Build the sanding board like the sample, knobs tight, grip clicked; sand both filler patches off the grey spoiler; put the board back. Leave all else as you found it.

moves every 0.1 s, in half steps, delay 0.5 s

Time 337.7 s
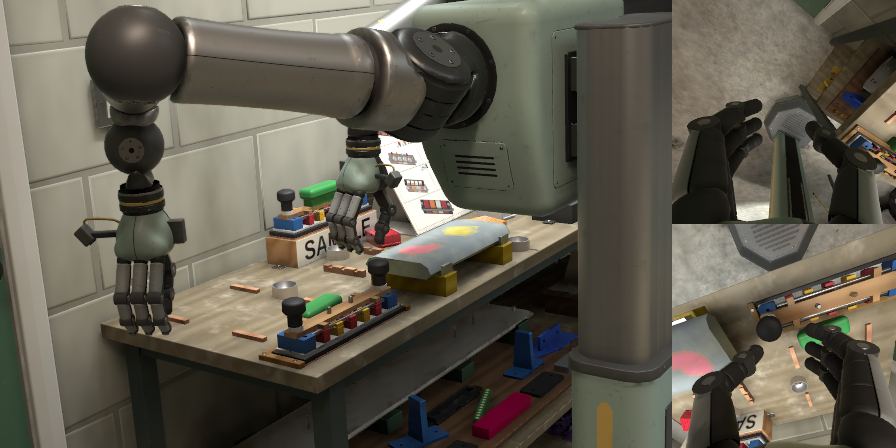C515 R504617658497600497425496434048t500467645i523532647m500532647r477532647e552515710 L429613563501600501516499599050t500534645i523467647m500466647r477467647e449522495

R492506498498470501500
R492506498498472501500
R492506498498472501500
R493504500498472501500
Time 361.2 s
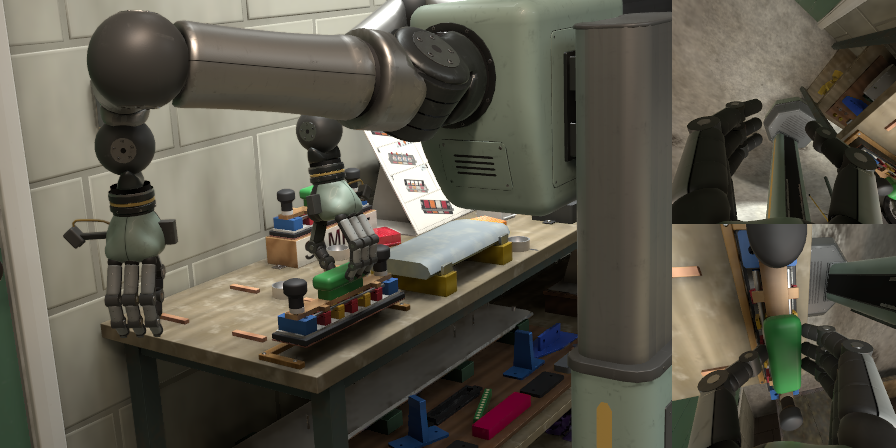C515 R495624638512598483580481443034t500474644i523526647m500526647r477526647e534521699 L427613561501600500514500599050t500534645i523467647m500466647r477467647e450522494

R508500509501500502500
R509498511
R504496507502500499500
R503498501503500498500e485496484
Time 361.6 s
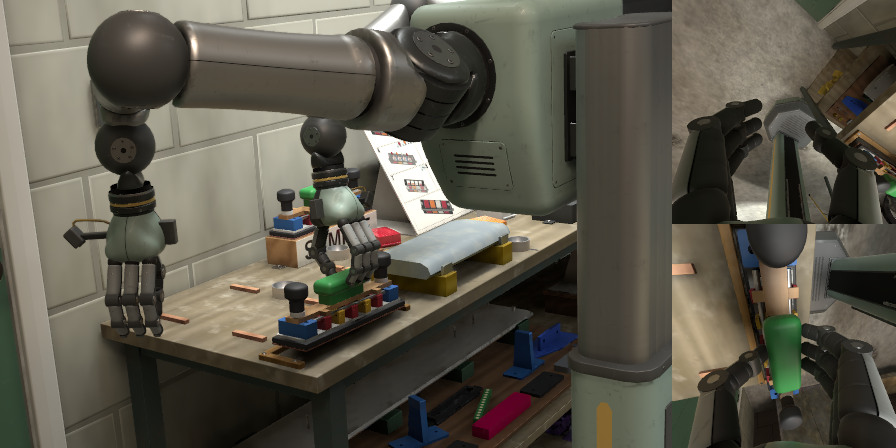C515 R495627638510598481580481444034t500474644i523526646m500526647r477526647e535523701 L427613561501600500514500599050t500534645i523467647m500466647r477467647e450522494

R501500497505500497500e480496480
R501500497505500497500e482496480
Re490500488
R503492501
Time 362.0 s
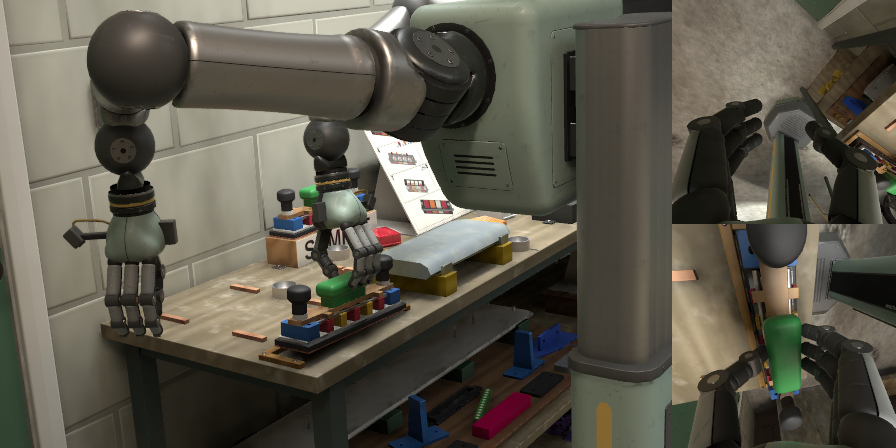C515 R496628640510598482580481443034t500474644i523526647m500526647r477526647e535524701 L427613561501600500514500599050t500534645i523467647m500466647r477467647e450522494

hold
hold
R503494501
hold
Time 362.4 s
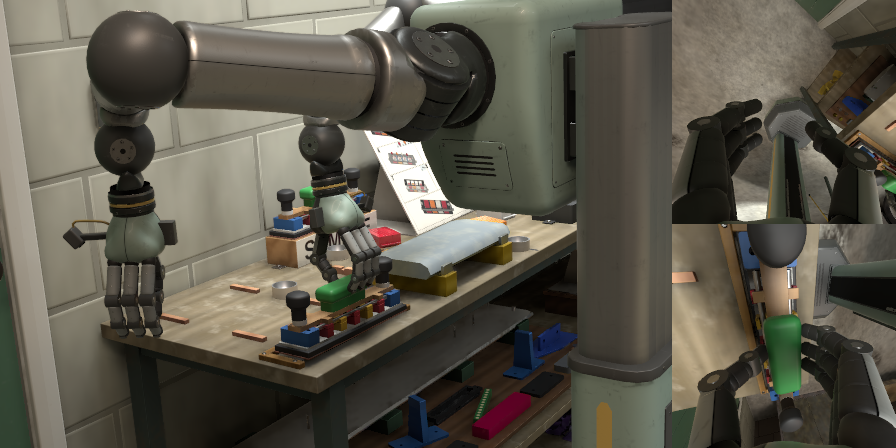C515 R495630640513598485580481443034t500474644i523526647m500526647r477526647e532523699 L427613561501600500514500599050t500534645i523467647m500466647r477467647e450522494

R501496502
R499498503
R499500503
R501502502
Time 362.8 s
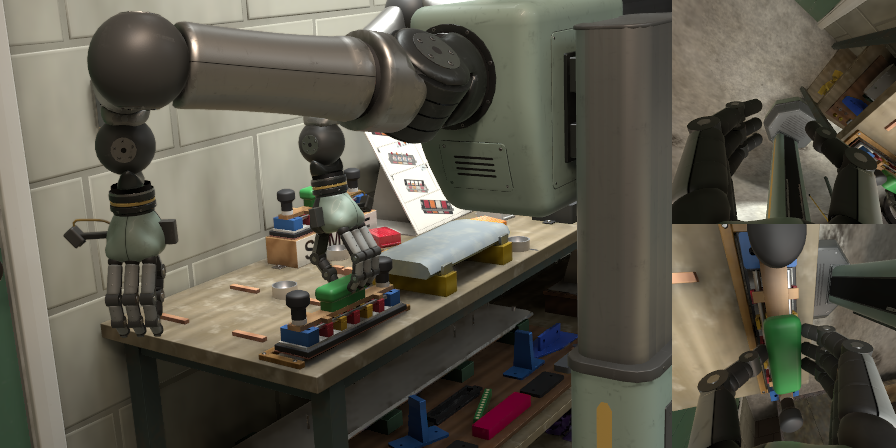C515 R495629640513598485580481443034t500474644i523526647m500526647r477526647e532523698 L427613561500600500514500599050t500534645i523467647m500466647r477467647e450523494

R503502501
R503502501
hold
hold
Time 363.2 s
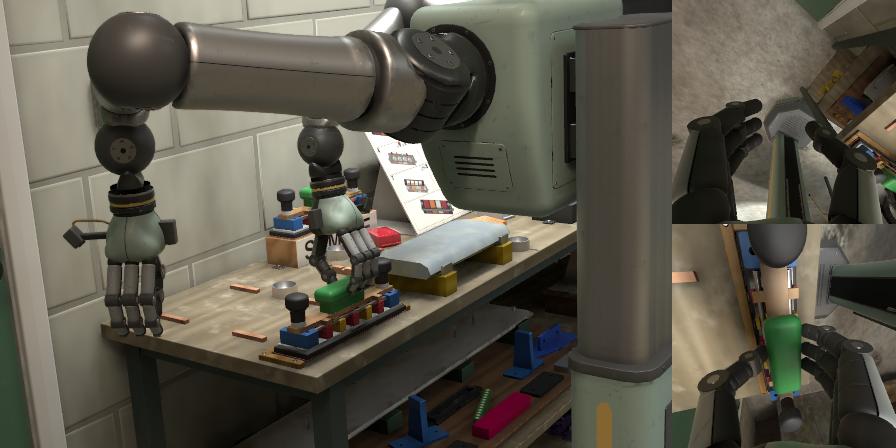C515 R495630640513598485580481443034t500474644i523526647m500526647r477526647e532524698 L427613561501600500514500599050t500534645i523467647m500466647r477467647e450523494

hold
R503494501
hold
hold
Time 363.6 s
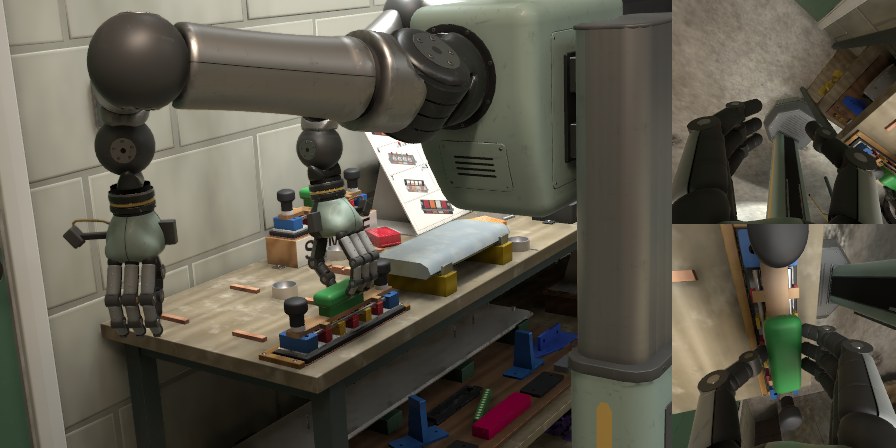C515 R494631640513598485580481442034t500475644i523526646m500526647r477526647e532525698 L427613561500600500514500599050t500534645i523467647m500466647r477467647e450523494

hold
R503492501
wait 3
R504502499500500500500t500524490i500488497m500488497r500487496
R506506501500502500500t500507498i500496499m500496499r500496499
Rt500499500i500501500m500501500r500501500
hold
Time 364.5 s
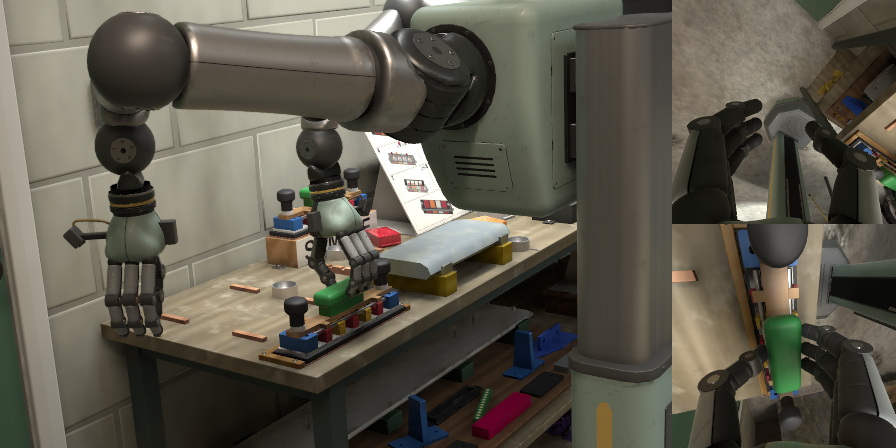C515 R494631640513598486580481442034t500474644i523526646m500526647r477526647e531524698 L427613561501600500514500599050t500534645i523467647m500466647r477467647e450523494

Rt500499500i500501500m500501500
Ri500501500r500501500
Rt500497500i500503500m500503500r500503500
R504502499500498500500t500492501i500507500m500507500r500507500
R504492499t500489501i500507500m500508500r500508500
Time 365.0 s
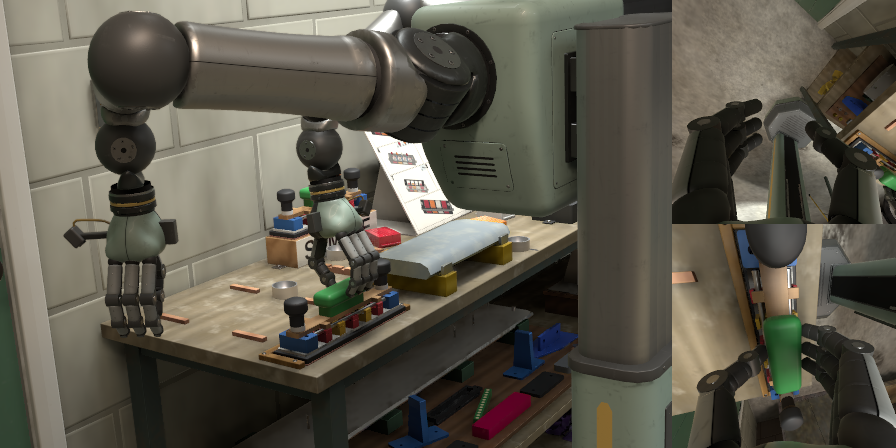C515 R494631640513598486579481442038t500472644i523528646m500528647r477528647e531525698 L427613561500600500514500599050t500534645i523467647m500466647r477467647e450523494

R503478501t500491501m500506500r500505500
R503464501t500496500m500503500
R503452501t500499500m500501500
R504436499
R504422499
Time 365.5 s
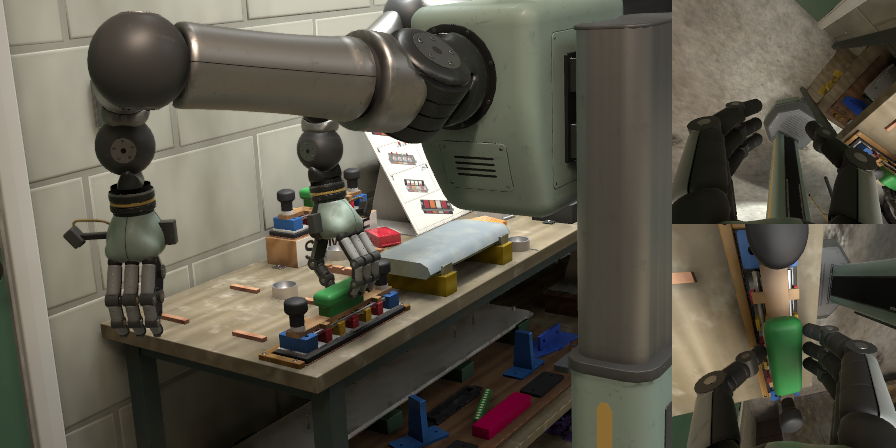C515 R495632640513598486580481442046t500468644i523532647m500532647r477532647e531525698 L427613561501600500514500599050t500534645i523467647m500466647r477467647e450523494

R503418501
R503424501e518454498
R503436501e516458495
R503452501
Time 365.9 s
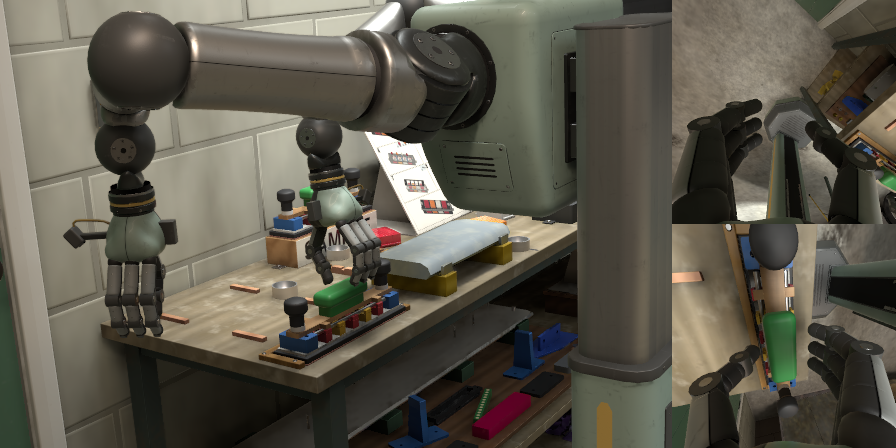C515 R495625640513598486579481442056t500463645i523535646m500536647r477535647e533521698 L427613561501600500514500599050t500534645i523467647m500466647r477467647e450523494

R503472501
hold
hold
R503500501
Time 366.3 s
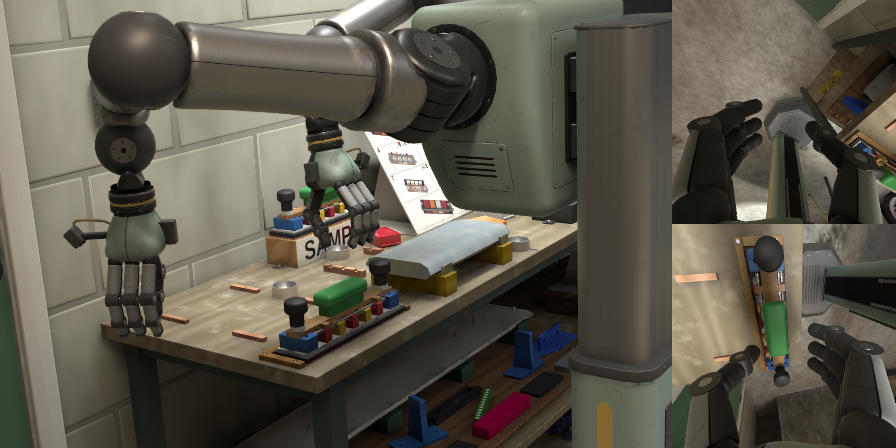C515 R495609640513598486579481442056t500463645i523536646m500536647r477535647e537511699 L427613561501600500514500599050t500534645i523467647m500466647r477467647e450523494

hold
hold
hold
hold
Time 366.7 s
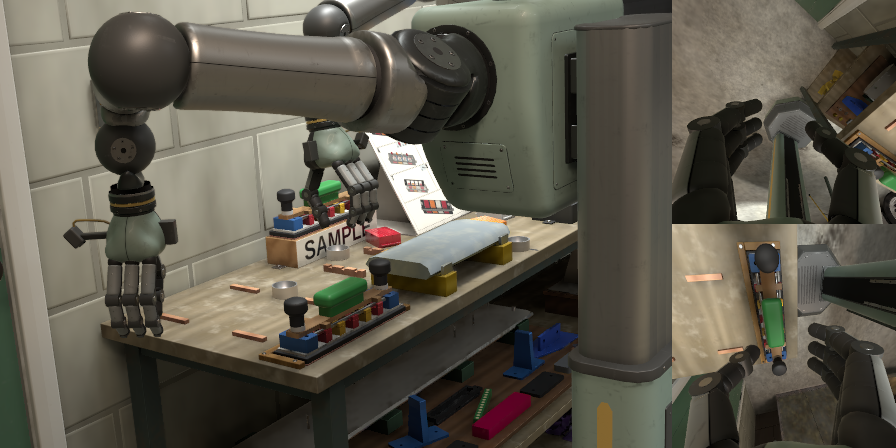C515 R495602640513598486579481442056t500463645i523536646m500536647r477535647e539507698 L427613561501600500514500599050t500534645i523467647m500466647r477467647e450523494

hold
hold
hold
hold
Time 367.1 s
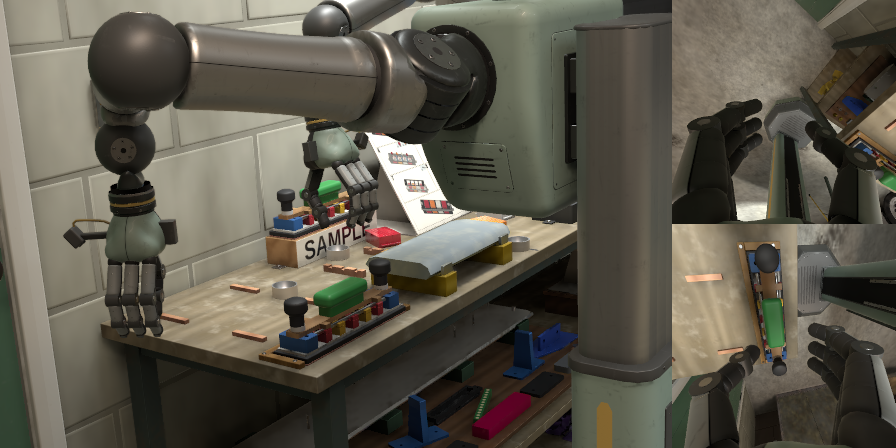C515 R495602640513598486579481442056t500463645i523536646m500536647r477535647e539507698 L427613561501600500514500599050t500534645i523467647m500466647r477467647e450523494

hold
hold
hold
hold
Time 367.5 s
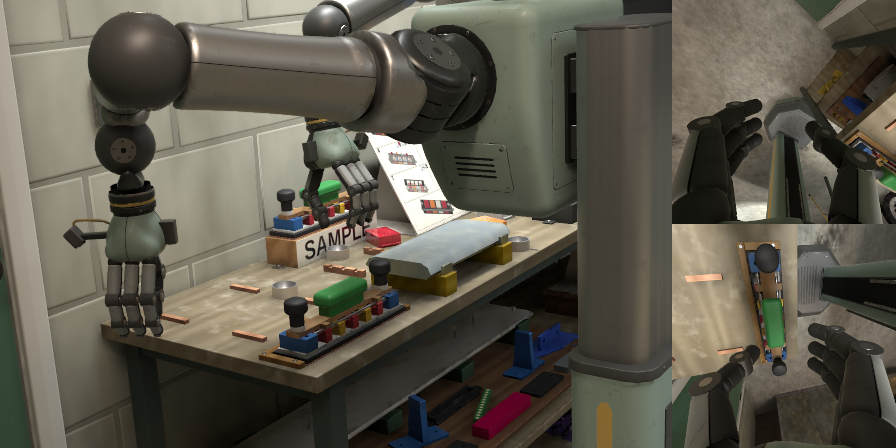C515 R495602640513598486579481442056t500463645i523536646m500536647r477535647e539507698 L427613561501600500514500599050t500534645i523467647m500466647r477467647e450523494

done
